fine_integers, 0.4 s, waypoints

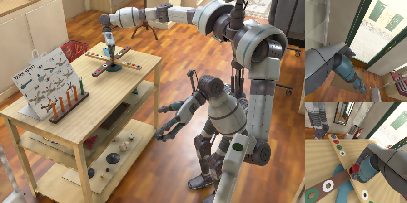R 483 -769 103, 1 4 -100, 23 97 4, 16, tips 20 33 153, 23 82 155, 8 56 79. L 620 341 382, 70 -44 -57, -48 -87 10, 119, tips 21 14 152, 30 -130 154, 6 -130 154. Base. Camera 1029 1157 1182, -33 -72 -61, -91 41 1
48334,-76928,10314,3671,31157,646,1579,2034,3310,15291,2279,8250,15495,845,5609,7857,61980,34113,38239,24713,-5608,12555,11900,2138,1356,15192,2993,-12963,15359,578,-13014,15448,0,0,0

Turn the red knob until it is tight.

48295,-76927,10250,3683,31149,641,24,2434,5853,14592,2703,5642,14670,846,5518,7931,61876,34096,38261,24669,-5700,12469,11900,2134,1349,15194,2993,-12955,15361,578,-13006,15449,0,-12,1
